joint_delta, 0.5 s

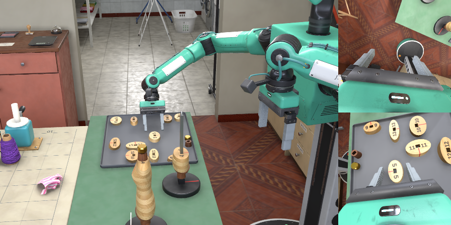R joints 58 66 -79 91 117 -54 -75, 570 -336 874, 9 64 -77, 99 -14 0, 62. L joints 150 75 -126 117 112 -103 40, 431 416 1228, 0 0 -100, 0 -100 0, 110. Torso joints 688. Base. Camera 906 1199 1714, -23 -87 -44, -97 26 -1

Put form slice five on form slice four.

R490483477476509525472500 L501500500500501499500500 T499 B500500500
